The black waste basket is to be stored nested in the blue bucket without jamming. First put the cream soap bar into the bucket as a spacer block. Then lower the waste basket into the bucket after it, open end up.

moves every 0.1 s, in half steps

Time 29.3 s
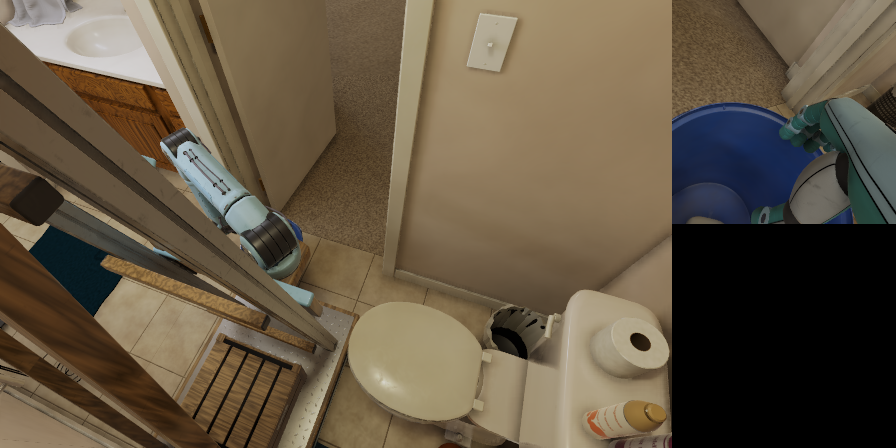C557 R402849470514598512596483520072t515503624i521590625m504590626r487591622l472595607e365708461

Rl500498501
hold
hold
hold
Rt500498500i501503500m500501500r500499500
Rt500494500i502508500m501505500r500484497l501492502
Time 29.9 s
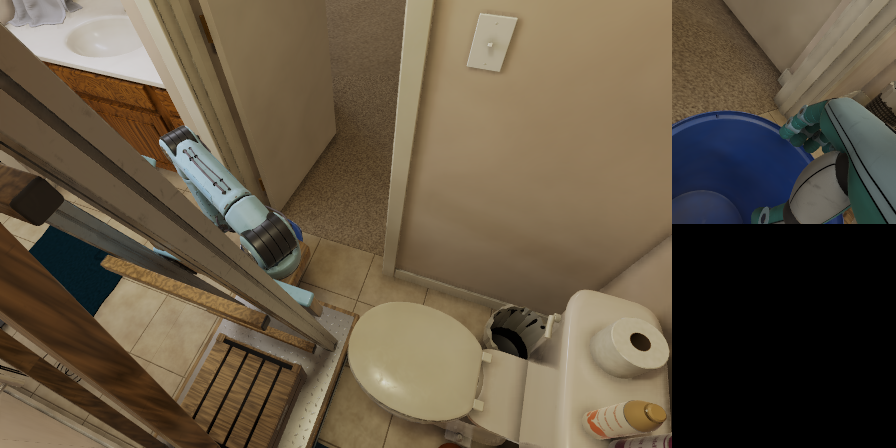C557 R402845470519597512596479519074t515502624i521591625m504591626r487590622l472592608e365707461

Rt500489500i502512500m501511500r501462482l504468499
Rt500487499i502510500m502513500r502454458l507448478
Ri501506499m502511499r503469450l505457455
Ri501503499r501488466l502481456
Rl500500474
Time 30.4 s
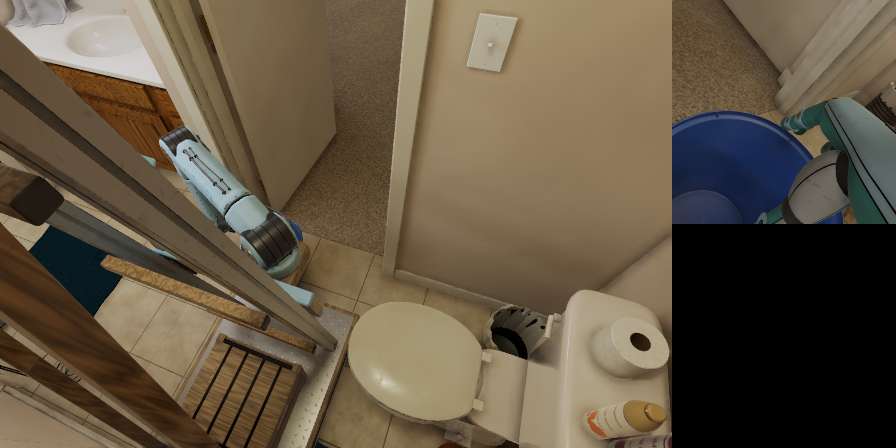C557 R402846470519597512596479519096t515488623i523602626m506606625r490540569l479538565e365707461

Rr500500496l500501494
Rl501500498
Ri500503499l500500498
hold
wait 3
R514490489499506491500t500506502i500498501m500497501
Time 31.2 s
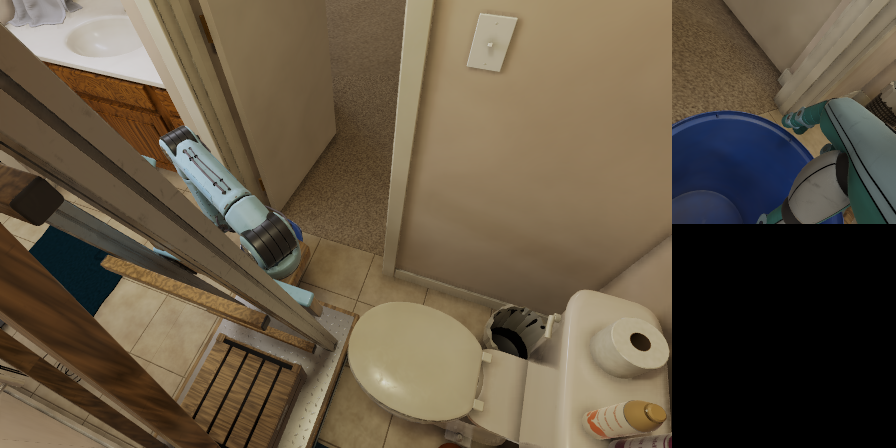C557 R402845470519597512596479519096t515488623i524605625m507606625r490540566l478539560e365707461

R530484479497512480500t500510502i500494501m500493501
R548476468495518468500t500512501i500491501m500491500
R559472462493520462500t500511500i500490500m500490500
R567470456492524460500t500509500i500490500m500489500e507532515
R573468455492524460500t500508500i500490500m500489500
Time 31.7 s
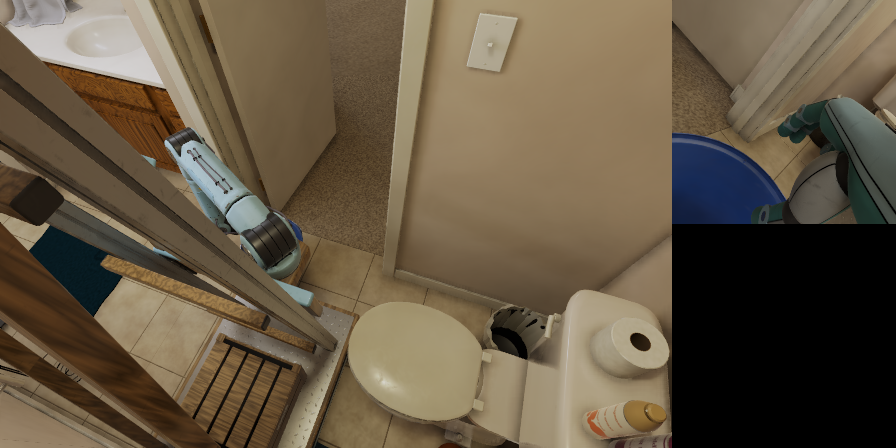C557 R414840462543590503590456507071t515505625i523590626m506592625r490540566l478539560e367711464

R581466453489526460500t500504500i500496500m500495500
R587462451486528462500t500503500i500497500m500496500
R595458449482530467500t500500499i500501500m500499500
R602456444479530470500t500507500i500497500m500495500r500500498l501500498e555514544
R611452444477530479500t500501500i500499500m500498500r500500499l501500500e566506546
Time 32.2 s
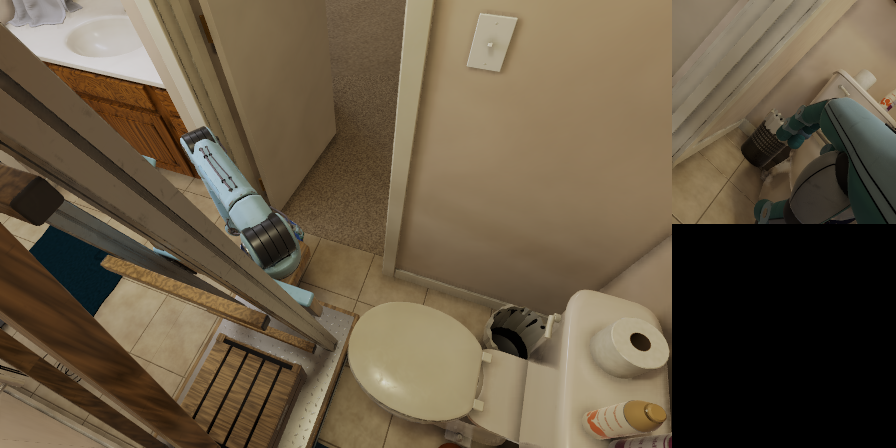C557 R435831449563575481576435496059t515511625i523586626m506585625r490540565l479539559e375716470

R614452444474530485500t500504500m500498500e578494551
R617450447472530496500t500498500i500499500r500500501e595478555
R617452449470528504500
R616452452470528516500
R613452454471526522500
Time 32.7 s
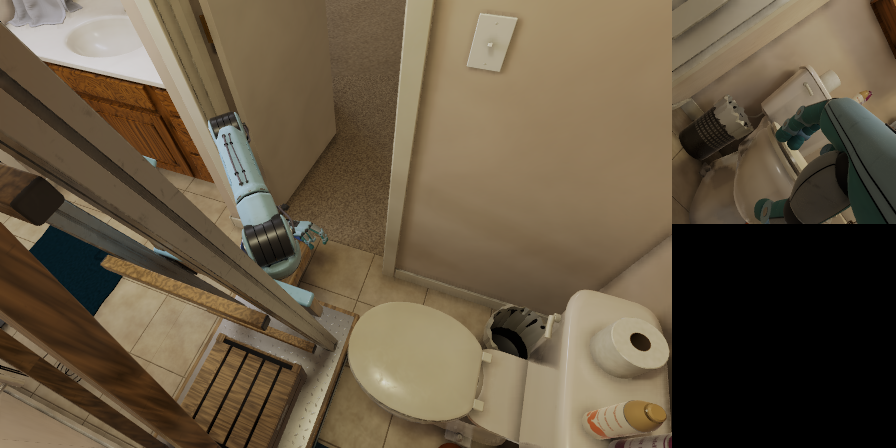C557 R461820437555568452576435494059t515510625i523584626m506584625r490540566l479539560e396712482

R609454456473524528500t500499500
R607456456475522532500e641436524
R610456454479520534500
R614456449481520535500
R618454444485518533500
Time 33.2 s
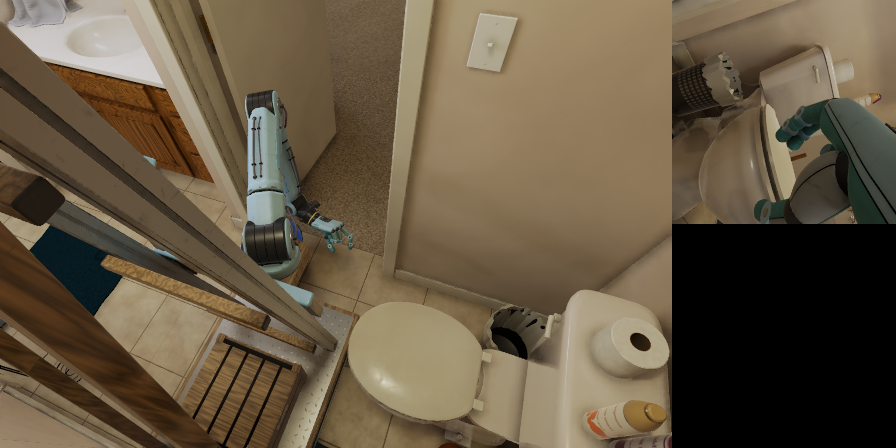C557 R484811425527569433589455491060t515510625i523584626m506584625r490540566l479539560e429697487

R620454440487516529500
R621454437492512526500e626440472
R620456436497510523500
R618456432503506520500
R618458432507506515500
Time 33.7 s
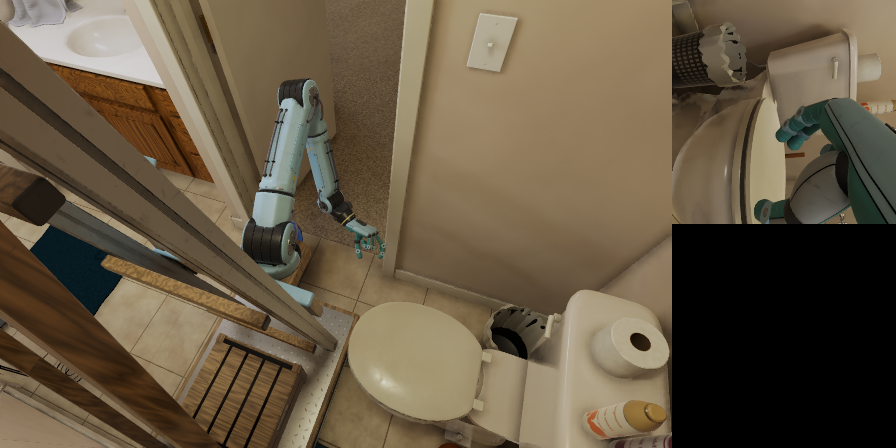C557 R510801411508570429595473484060t515510625i523584626m506584625r490540566l479539560e458683480

R617458431510504513500
R616458429512502512500
R615458427515500509500
R615460427518500506500
R615464427520498502500
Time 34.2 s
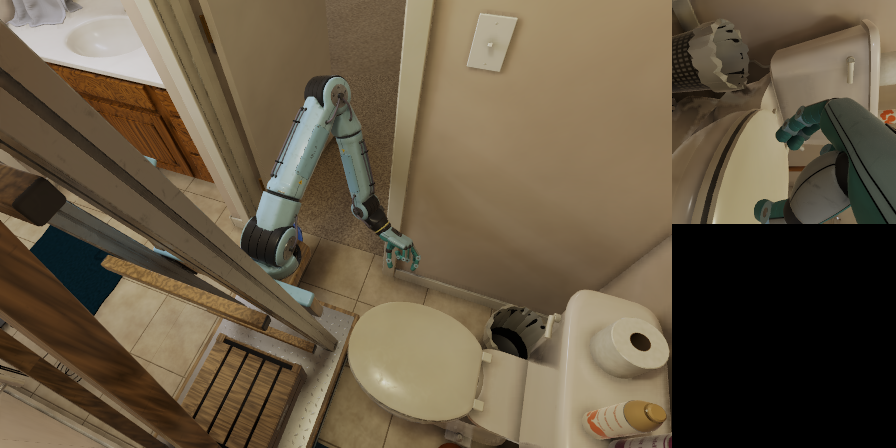C557 R536793395501577436596483480060t515510625i523584626m506584625r490540566l479539560e480672466

R617470426521498499500
R618480428521498496500
R619492430521498492500
R619506434522498486500e609492386
R618522439522498482500e609512386
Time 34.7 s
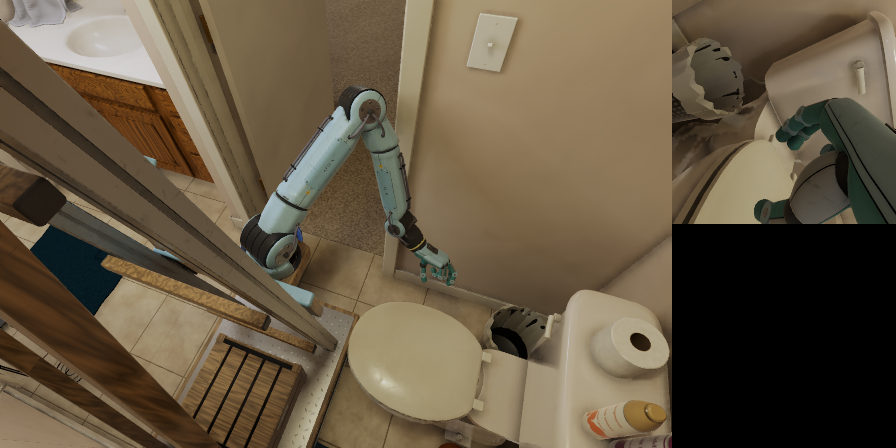C557 R562792380505586449596481478060t515510625i523584626m506584625r490540566l479539560e502666444

R614542449520498476500
R609560456519498470500
R603576465517498466500
R595588472516500462500
R587600482515500460500
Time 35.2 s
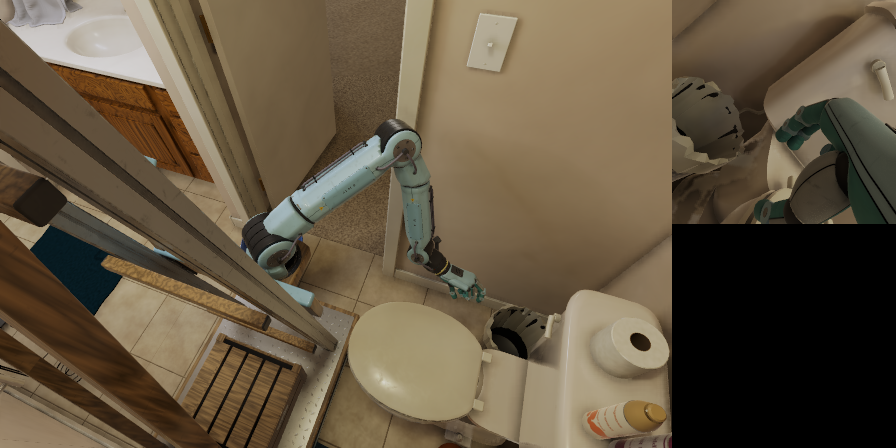C557 R587807371526588461589463475060t515510625i523584626m506584625r490540566l479539560e524680426

R580610489513502457500
R572616495511502456500
R566622500508504455500
R559622504508504455500
R551620506506504456500
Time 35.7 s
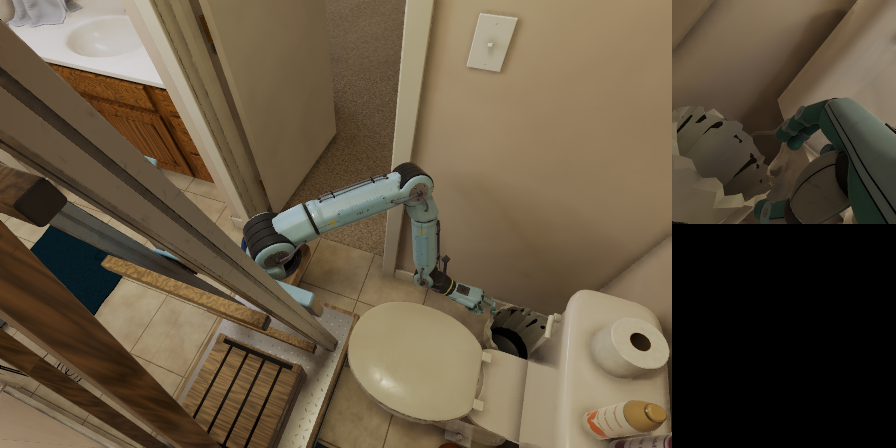C557 R604832369552578465573438469060t515509625i523584626m506584625r490540566l479539560e535716421

R539602509506502464500
R527578509504502472500
R513544506503502482500
hold
hold
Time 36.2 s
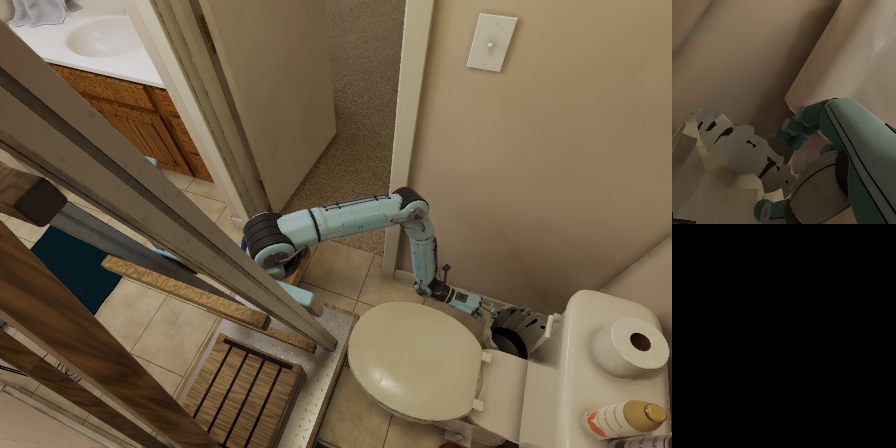C557 R609845371564569466561428467060t515509625i523584626m506584625r490540566l479539560e535740418

R498498501
hold
R502502499
R514518492501500502500
R528538485503500505500
R540554480504500507500
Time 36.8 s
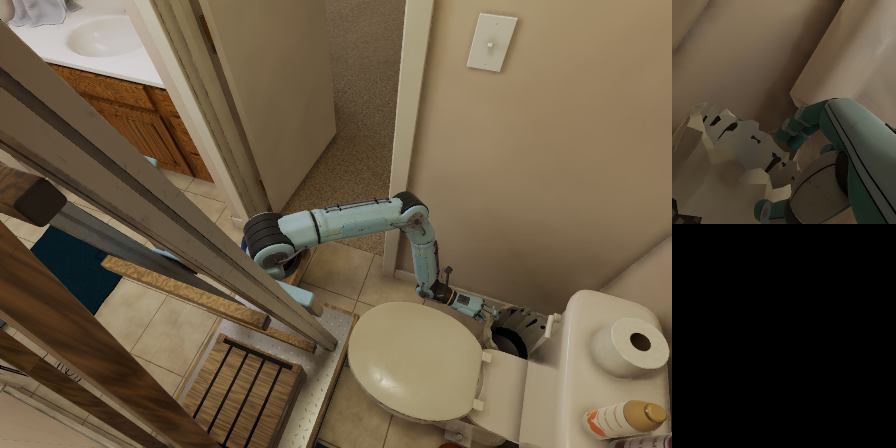C557 R612850369562571467562429466060t515509625i523584626m506584625r490540566l479539560e535743416

R540560480502500508500
R530560484
R519556488
R510548494
R505538497
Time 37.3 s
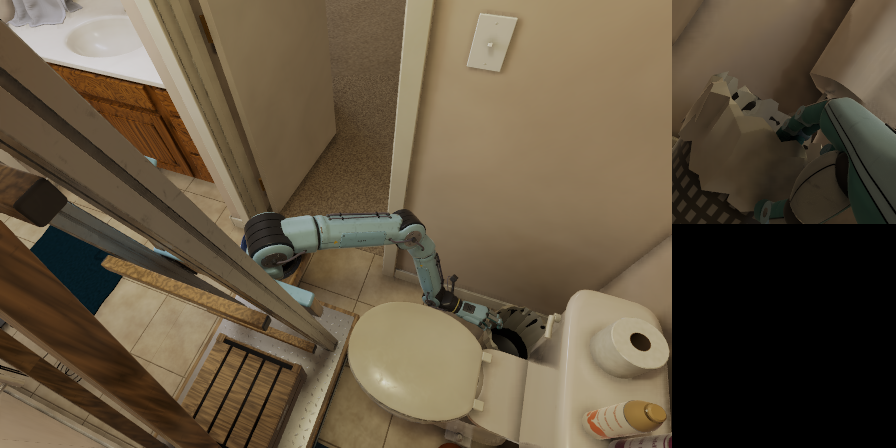C557 R618863366560573467564432466060t515509625i523584626m506584625r490540566l479539560e534757409

R503522498
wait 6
R498496501
hold
hold
R499496498
hold
hold
Rt500503500i500498500m500496500
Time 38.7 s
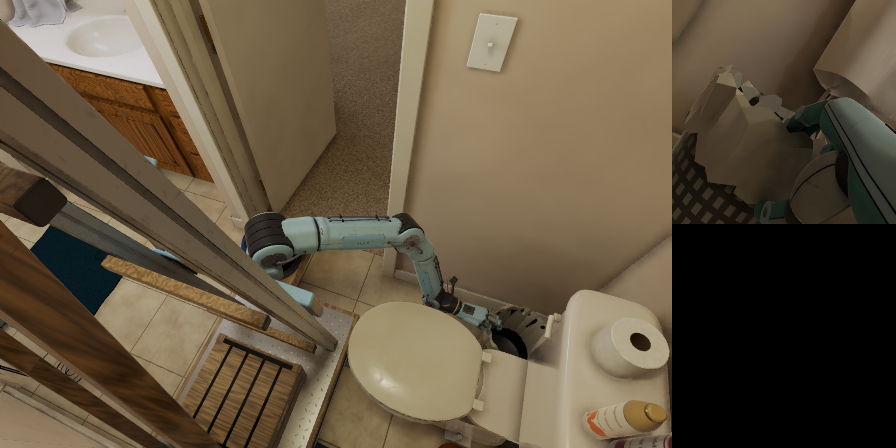C557 R618865366560573467564432466060t515509625i523584626m506584625r490540566l479539560e533760407

Rt500504500i500496500m500495500
Rt500504500m500495500
Rt500504500i500496500m500495500
Rt500504500i500495500m500495500
Rt500504500i500495500m500495500
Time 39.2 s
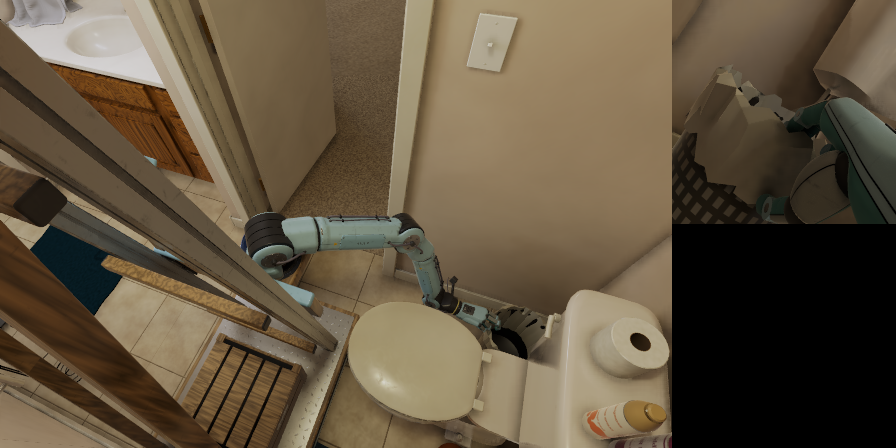C557 R618865366560573467564432466047t515515625i523579626m506576625r490540566l479539560e533760407

Rt500504500i500494500m500495500
Rt500504500i500494500m500495500
Rt500504500i500494500m500495500
Rt500505500i500493500m500495500
Rt500505500i500499500m500495500
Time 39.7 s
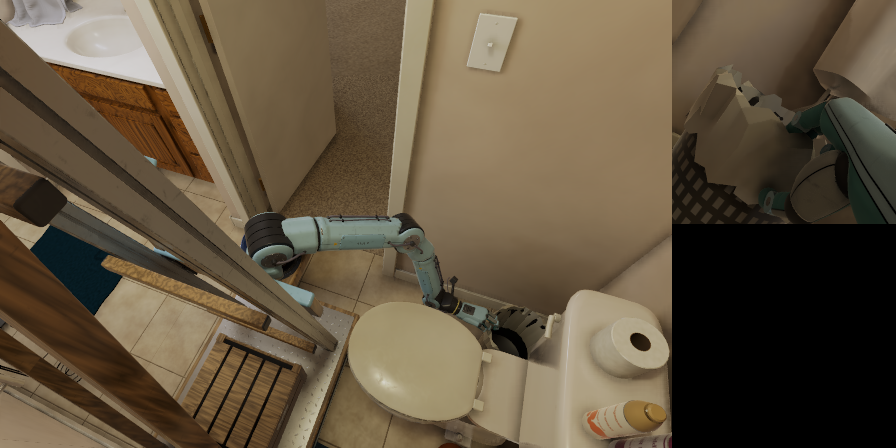C557 R618865366560573467564432466034t515521625i523570626m506569625r490540566l479539560e533760407

Rt500505500m500495500
Rt500500499m500495500
Rm500495500
Rm500494500
Rt500499500m500494499
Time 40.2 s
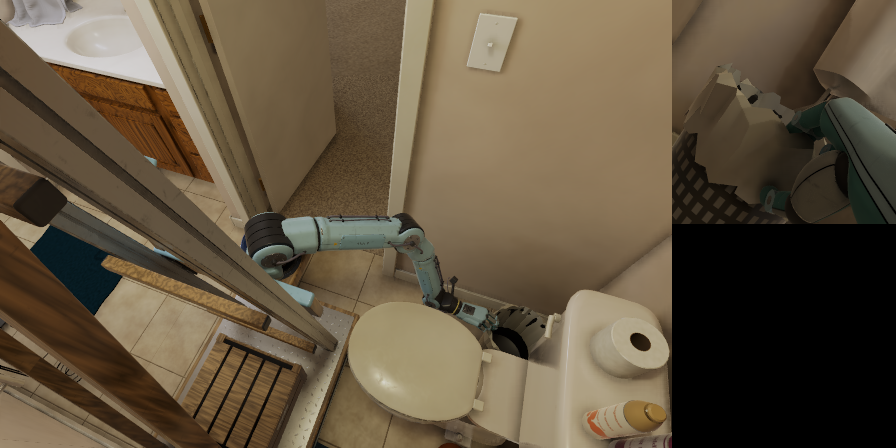C557 R618865366560573467564432466029t515522624i523572626m506561626r490540566l479539560e533760407

Ri500498499m500499499
Rt501510499i500493499m500496498r500500499l500500499
Rt502519496i499489498m499492496r500500497l500500497
Rt502521494i499489497m499490495l501500497
Rt501516496i499494498m499492496r500500497
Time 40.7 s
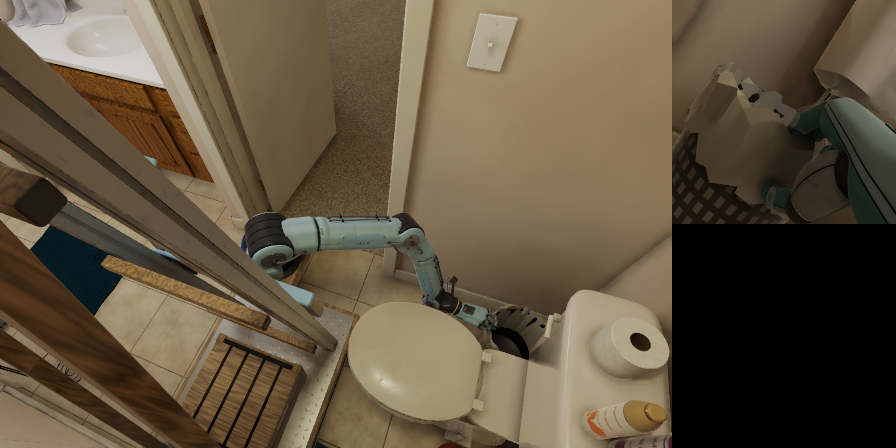C557 R618865366560573467565432465021t515525624i523564624m506558625r490540563l479539557e533760407

R500496500502500499500t501517496i500495499m500491496r500500497l501501497
hold
Rr500500497l500500498
Rr500501497l500500498
hold
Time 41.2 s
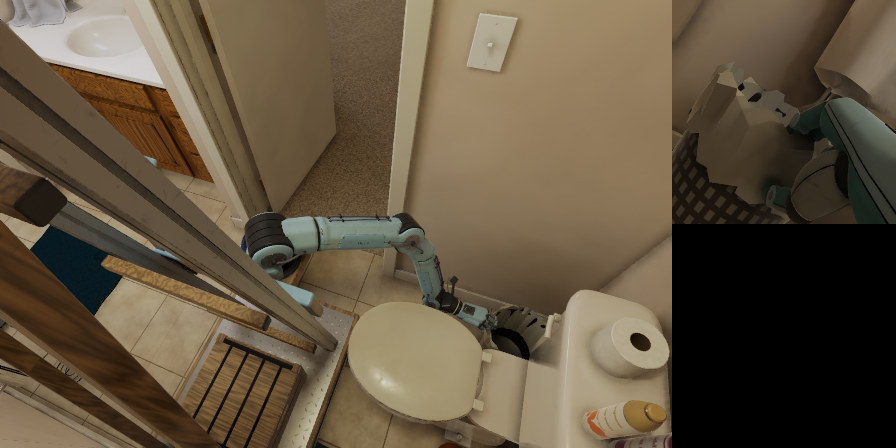C557 R618865366560574468565432465020t515526624i524564624m507558625r490540559l479540554e533759407

R494482506
R486460516497498499500m499491496r500501498l500501498
R473436536t502518495m499490496
R458422554t502521494i499494499m499489495
R444418570498496497500t503524493i499493498m499488494r499501499l500501499
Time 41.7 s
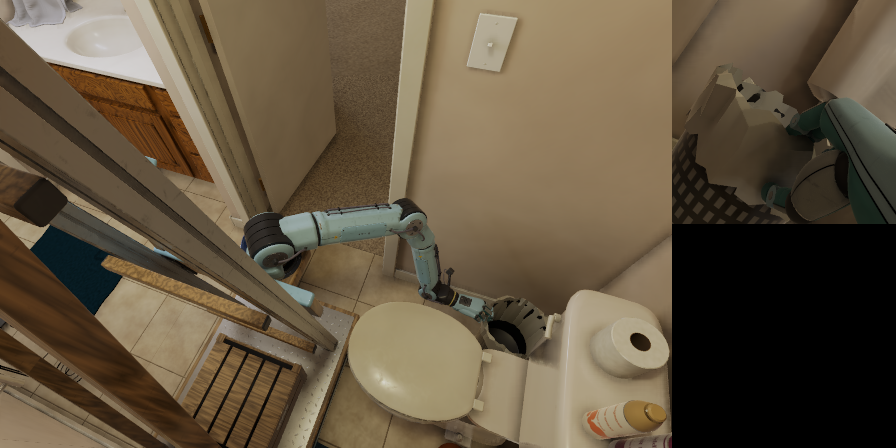C557 R612855373560574468566433466020t515525624i524563624m507557625r490542557l478541551e535749414

R439414573498494497500t503525492e494408567
R444402565499490498500r500501499
R453388550501486497500m499488494r500501499
R463376532501484497500
R473368517498484497500
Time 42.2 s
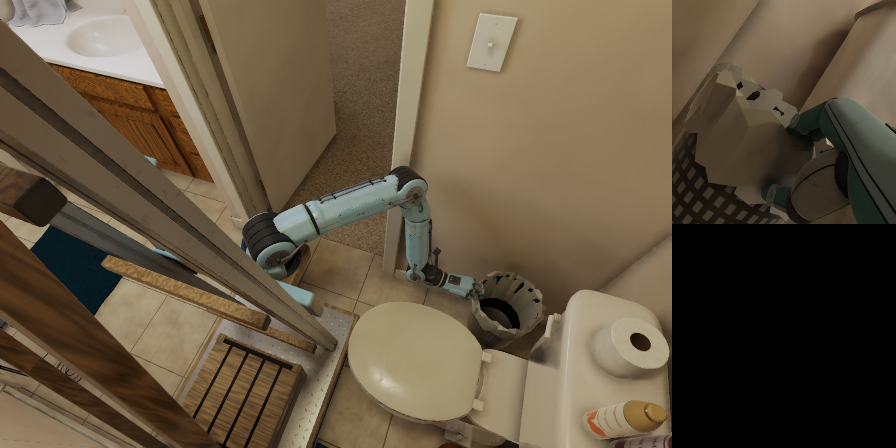C557 R602833385562574474568433472018t515526624i523562624m507557625r490543556l478542551e533726426

R479366508498482497500
R485364502498482497500
R484364501501482497500
R479366501501484497500
R465374508501488497500
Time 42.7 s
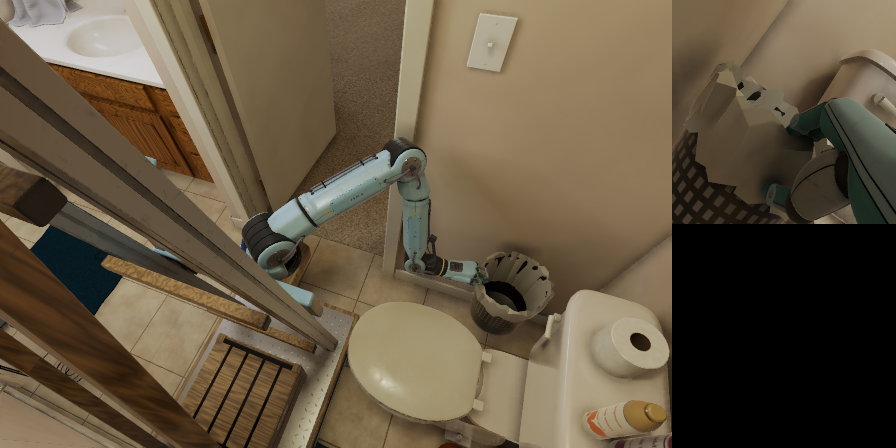C557 R598804387565574483571432481018t515526624i523562624m507557625r490543556l478542551e529699429

R449384517499492498500i499496500m498487493
R442406524
R445430522
R458458516i499493498
hold
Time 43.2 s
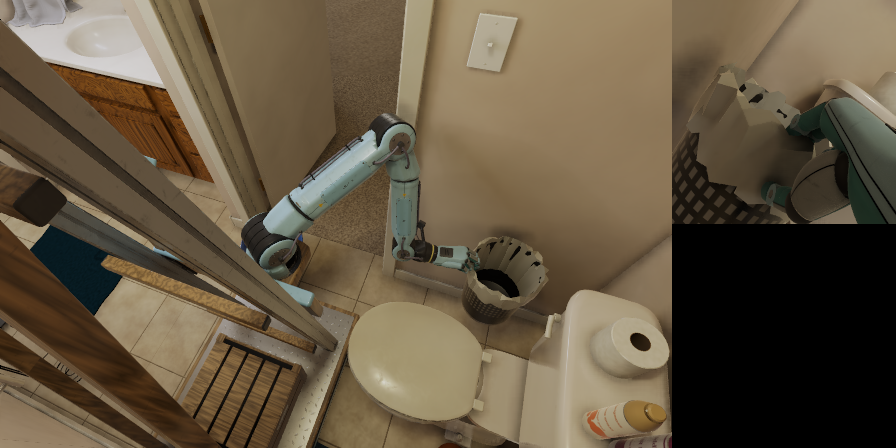C557 R587788391565574484572433483019t515526624i523563624m507557625r490543556l478542551e521680432

R490490504
hold
R500494500500500496500i500495499
R499496498
hold
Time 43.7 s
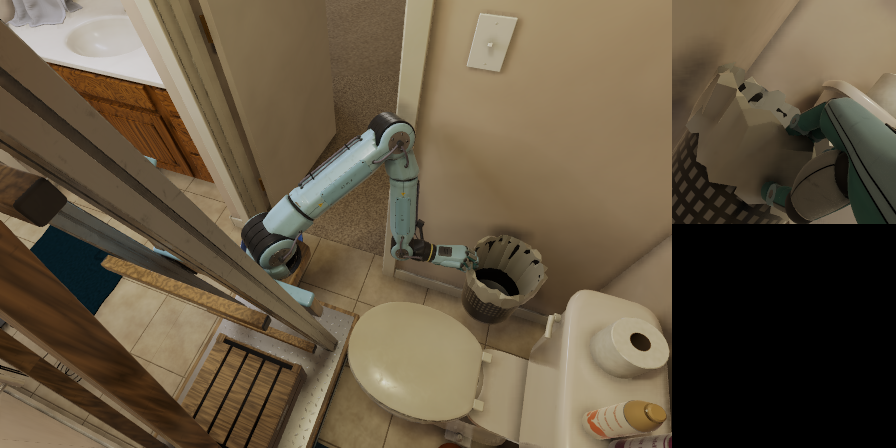C557 R587787392566574484572432483018t515526624i524562624m507557625r490543556l478542551e520680432

R497496499500500496500
hold
hold
hold
hold
R499494498
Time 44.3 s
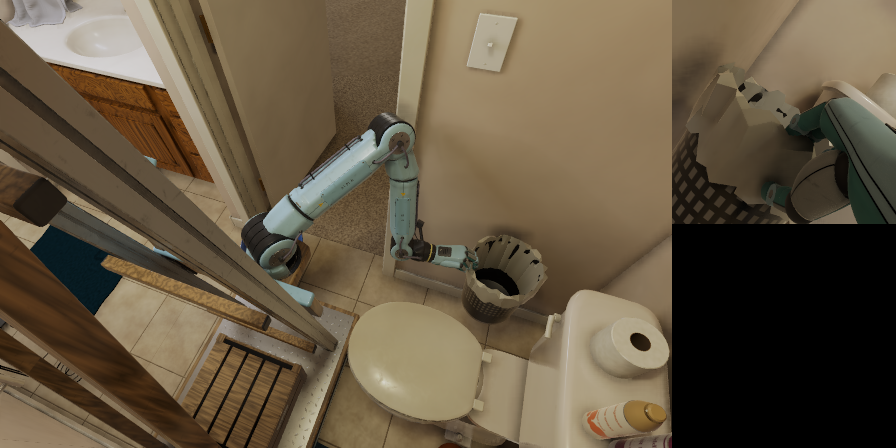C557 R587787392566573484571432483019t515526624i524563624m507557625r490543556l478542551e520680433

hold
hold
R469488510499502498500
R439482523501502502500
R406478541502504503500e460460527
R391478548502508503500e452458536
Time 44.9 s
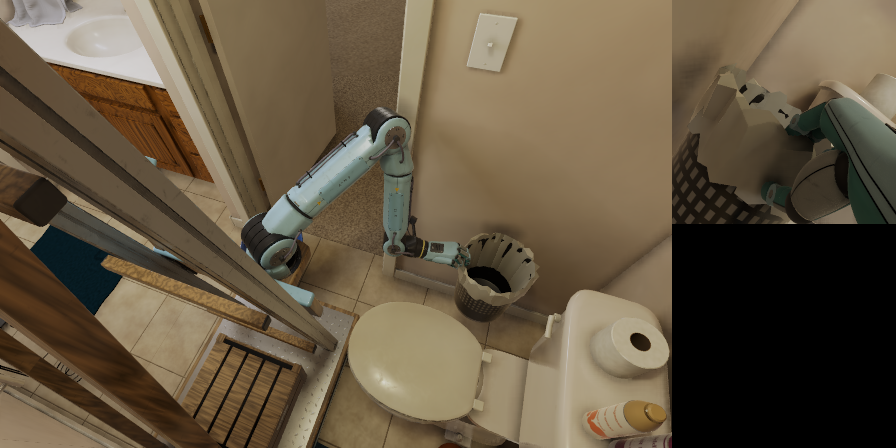C557 R579785395565575484572433482018t515526624i524562624m507557625r490543556l478542551e517676435

R382480556502512503500e440462548
R380480560501514502500e433466560
R379484563501518502500e427472564
R380486564500522500500
R381490566500524500500
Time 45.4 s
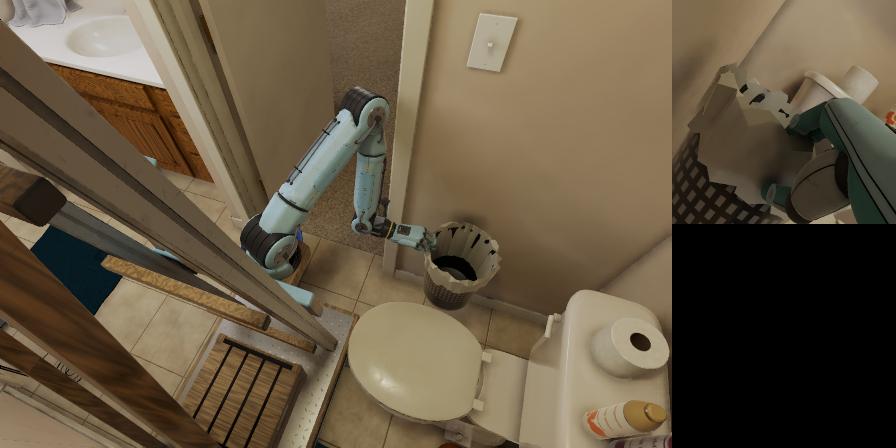C557 R553782408560577478572436473018t516526624i524562624m507557625r490543556l478542551e502669447

R379490567499526498500
R378490565499524498500t502525491i499496499
R377492564499522498500
R377494559499518498500
R375494553499512498500e427496542
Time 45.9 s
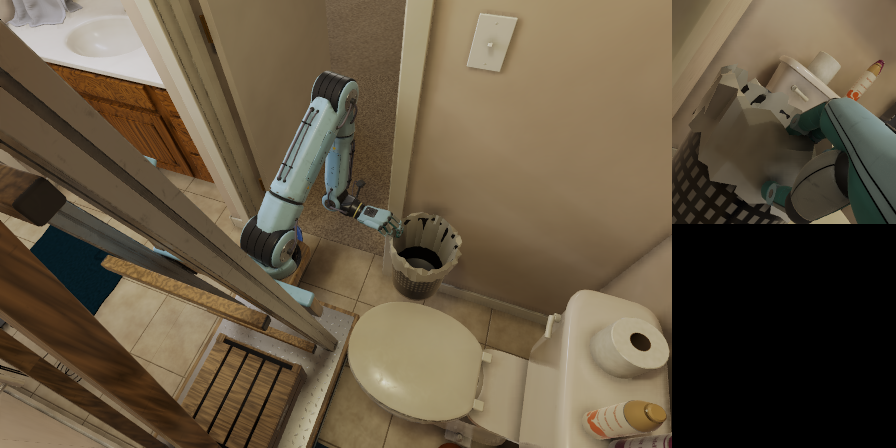C557 R526781422555577468566436461018t516527624i523563624m507557625r490543556l478542551e484666459

R373496550
R371496546
R369498543499498498500
R368498541499494498500
R368498537499490498500t501524492m498487492
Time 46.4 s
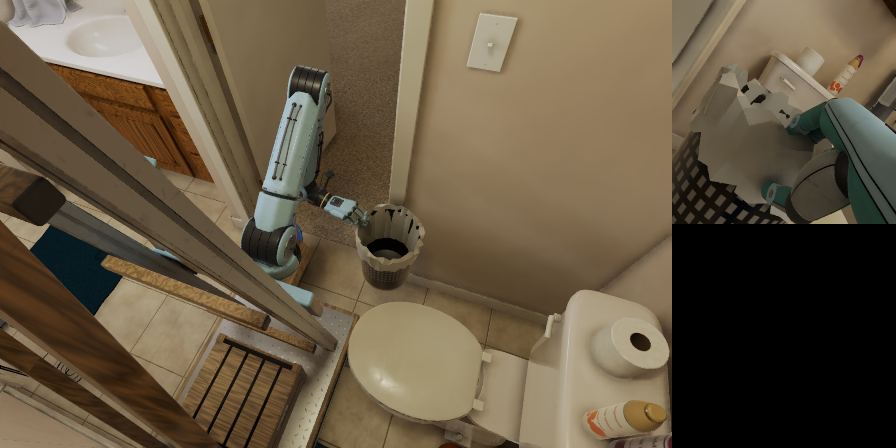C557 R498780433555577468566436460018t516527624i523563624m507557625r490543556l478542551e466666468

R367498535499488498500
R367498532497484499500e407514531
R366498531497482499500
R367500528499480498500
R365500529499480498500
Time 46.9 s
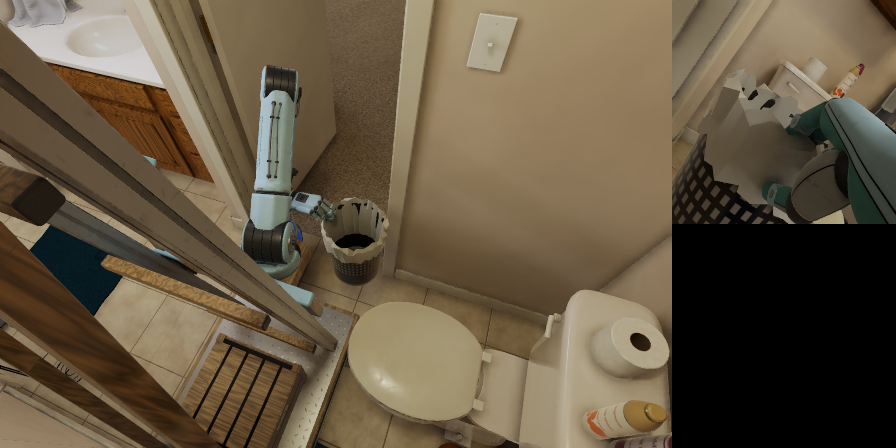C557 R470780441559577475570436469018t515527624i523563624m504556624r490543556l478542551e444669475

R366500526499478498500
R365500524497476499500
R365500524499474498500
R366500523499474498500e400520498
R365500522499474498500
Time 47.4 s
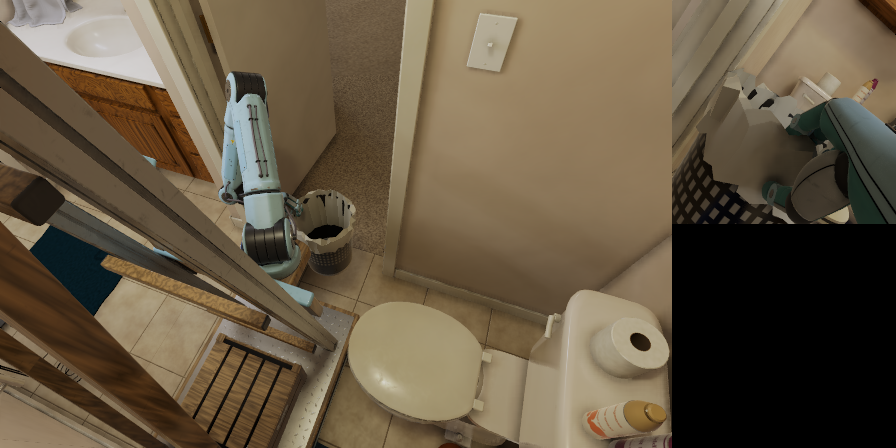C557 R443781447562577485574436481018t515527624i523563624m504556624r490543556l478542551e420673476

R367500521499474498500
R367498521499474498500
R370498521499474498500
R368498522499474498500e400512467
R368500522499474498500t500524492m501488494e391504452
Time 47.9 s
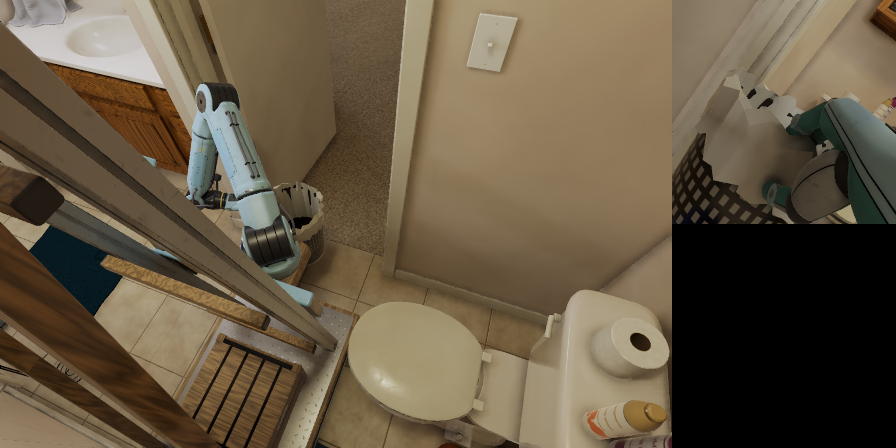C557 R414781453564577497577436496018t515527624i523563624m504556624r490543556l478542551e399678472

R368500522499472498500e380498435
R370502521501472497500e381496425
R374514521502474499500e388512428
R388530520502478499500e409532448
R418542515e428542462
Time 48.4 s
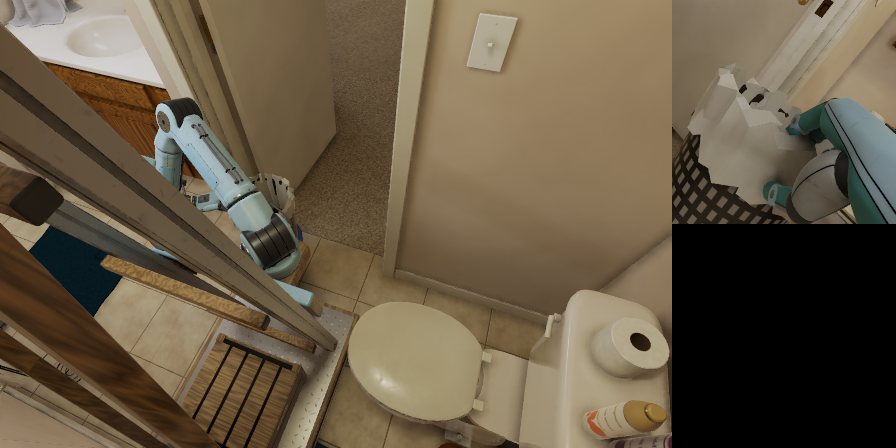C557 R385783459563577509576436512018t514527624i523563624m505557625r490543556l478542551e374680459

R452546510501492497500e444538471
R480532505e463524478
R494514501
hold
hold
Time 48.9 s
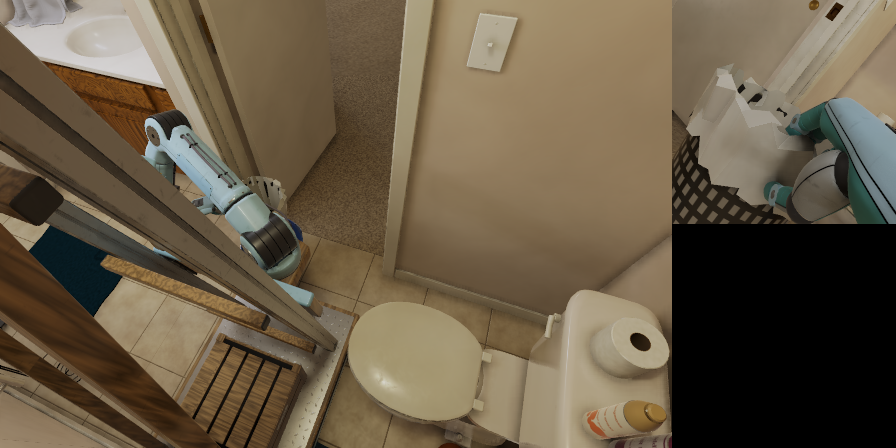C557 R376791461563577513575436515018t513527624i523563624m505558625r490543556l478542551e367685455

hold
hold
hold
R502498499t503523492m500486492
hold
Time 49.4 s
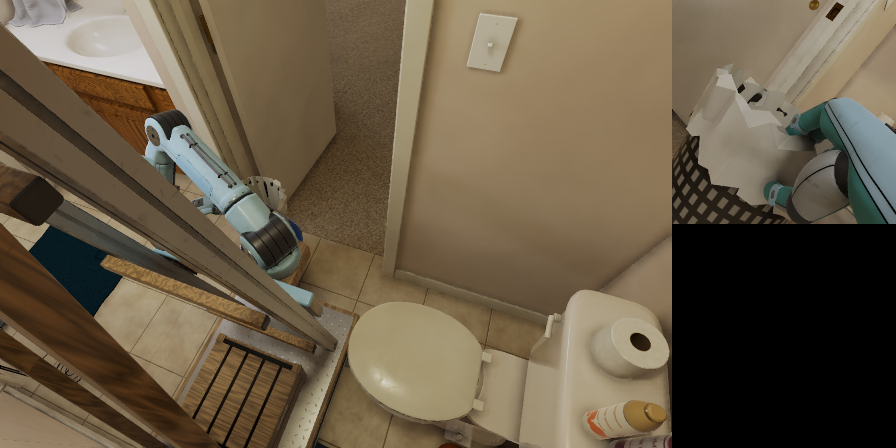C557 R376791461562577513576436515018t513527624i523563624m505558625r490543556l478542551e367685455

hold
hold
R499526498502500499500
R499558498504500500500
R500594500
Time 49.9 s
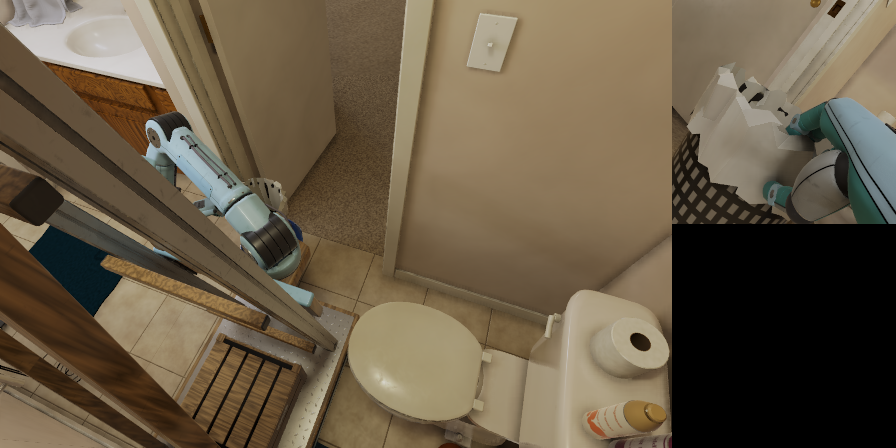C557 R376795462562577513576436515018t514527624i523563624m507557625r490543556l478542551e365689455

R500610500
R499618498503500498500
R499616498
R501614497
R502612499
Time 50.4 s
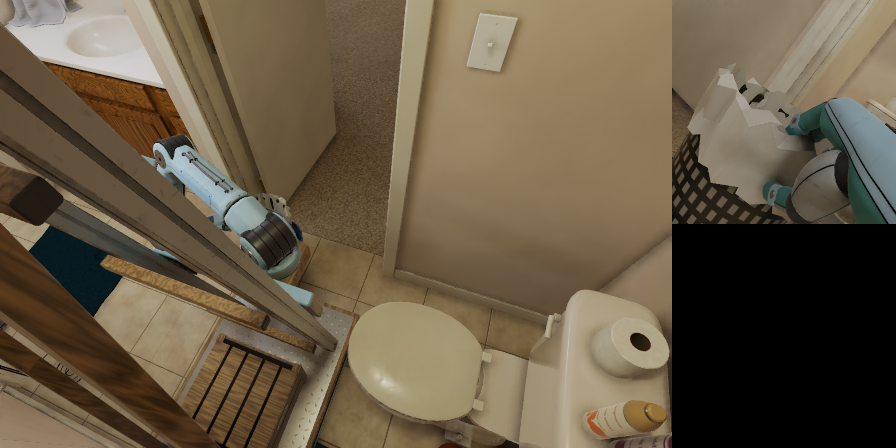C557 R376821462562577514576436513018t514527623i523563624m507557625r490543556l478542551e359713457

R501612497
R500610500
R500604500t503524492
R500594500
R501574497
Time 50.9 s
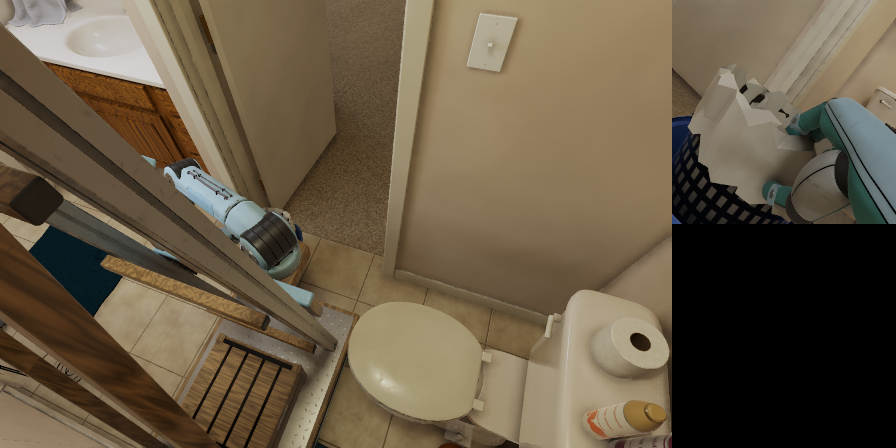C557 R376844462562577514576436513018t515527624i523563624m507557625r490543556l478542551e358736455

R501554497
R499540498
R500534500e497532483
R500522500
hold
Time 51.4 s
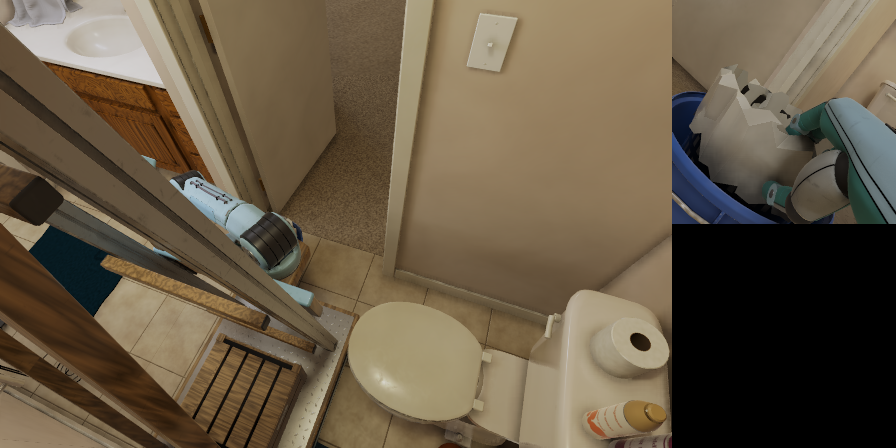C557 R376856462562577514576436514018t515527624i523563624m507557625r490543556l478542551e358746452

hold
hold
R499496498500500500500t501518495i500497500m499490495
R499494498t500506499i500499500m500496499
R500492500t500499500i500500499m500501500
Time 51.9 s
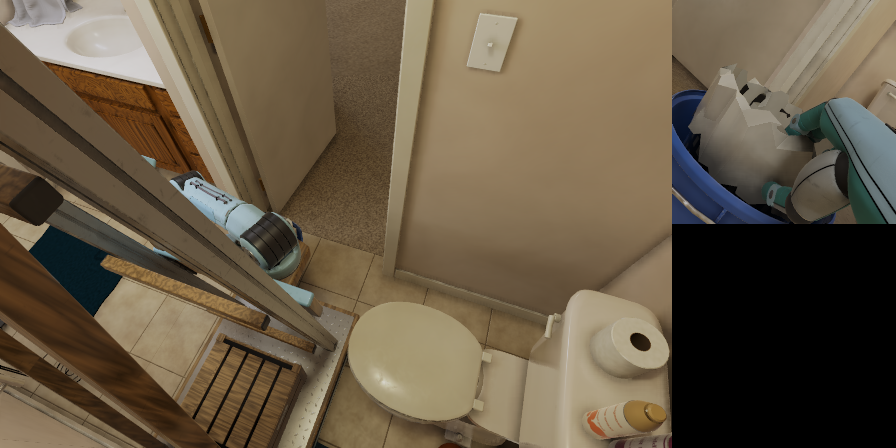C557 R376857462562577514576437514019t515526624i524564625m507557625r490543556l478542551e357746452

R502490499i500500499
R499488498i500501500m500501499
R499484498t501500499i500502500m500501499
R496468498t501498500i500504501m500502500
R497448499t500494500i500508501m500509500r500498502l500499502
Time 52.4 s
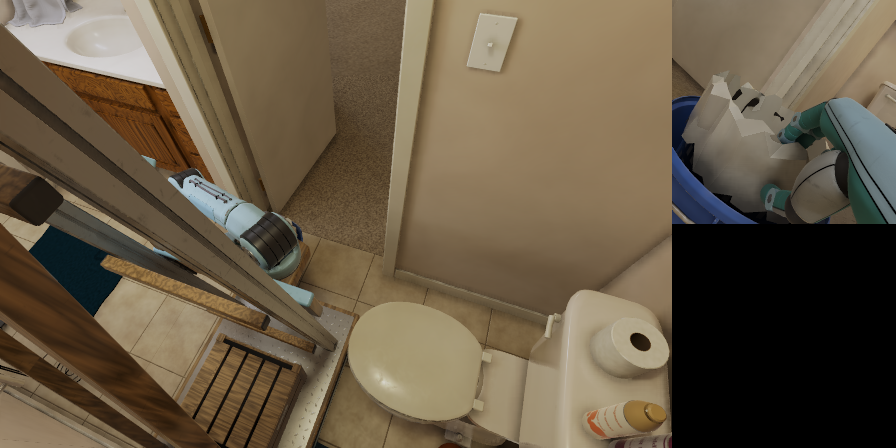C557 R376853462562577515576436514025t515523624i524567625m507561625r490543556l478542551e357744452

R494428499t500492501i500511501m500516500r500499504l500499503
R492416498t500491501i500513501m500516500r500497505l501497504
R486404497499500498500t500491500i500513500m500514500r500499506l501499505
R483394496t500490500i500512500m500511500r500500504
R481388495498500497500t500489500i500511500m500511500r500500504l500500503
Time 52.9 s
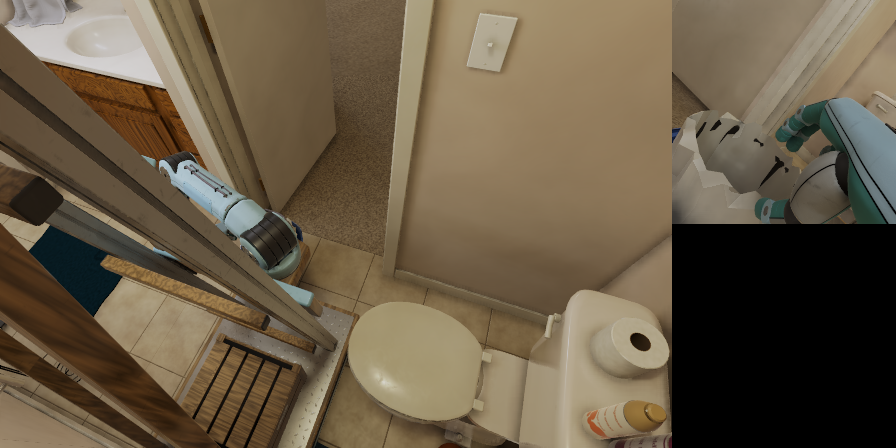C557 R374833461562577514576436514060t515509624i524586625m507583625r490541563l479540557e357726455

R480392494497500495500t500489500i500511500m499511500
R482410494t500491500i500509500m499509500r500500502l500500502
R486432497500500496500t500495500i500504500
R492460498m500503500r500500501
Ri500498500
